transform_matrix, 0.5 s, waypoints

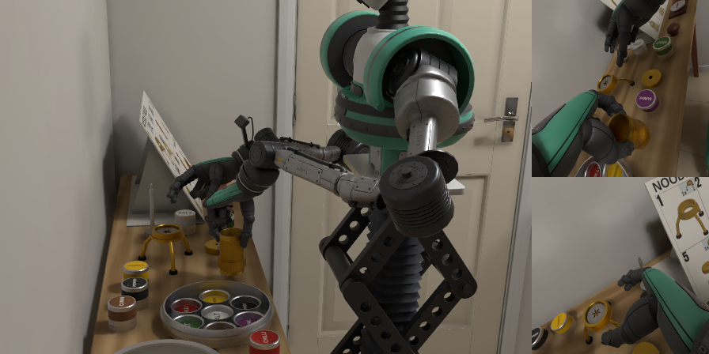R 430 -57 124, 52 63 -58, 75 -66 -4, 82, tips 15 -2 124, 24 95 125, 6 95 125, -10 40 66, -22 39 60. L 350 111 97, 0 0 -100, -71 70 0, 42, tips 15 -19 124, 24 -75 126, 6 -76 125, -10 -42 56, -22 -41 51. Base. Camera 461 1424 633, -13 -95 -30, -99 13 2
right matrix: 0.409 0.750 0.520 0.430 0.412 -0.660 0.628 -0.057 0.814 -0.043 -0.579 0.124; gripper: 0.082; thumb: 0.015 -0.002 0.124; index: 0.024 0.095 0.125; middle: 0.006 0.095 0.125; ring: -0.010 0.040 0.066; little: -0.022 0.039 0.060
left matrix: -0.704 -0.710 0.004 0.350 -0.710 0.704 0.002 0.111 -0.005 -0.001 -1.000 0.097; gripper: 0.042; thumb: 0.015 -0.019 0.124; index: 0.024 -0.075 0.126; middle: 0.006 -0.076 0.125; ring: -0.010 -0.042 0.056; little: -0.022 -0.041 0.051
base: 0.000 0.000 0.000

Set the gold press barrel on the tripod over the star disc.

right matrix: 0.409 0.750 0.520 0.430 0.412 -0.660 0.628 -0.056 0.814 -0.043 -0.579 0.124; gripper: 0.081
left matrix: -0.509 -0.861 -0.004 0.369 -0.861 0.509 0.006 0.096 -0.003 0.007 -1.000 0.154; gripper: 0.027; thumb: 0.020 -0.054 0.113; index: 0.022 -0.056 0.121; middle: 0.005 -0.058 0.120; ring: -0.011 -0.042 0.056; little: -0.021 -0.040 0.052
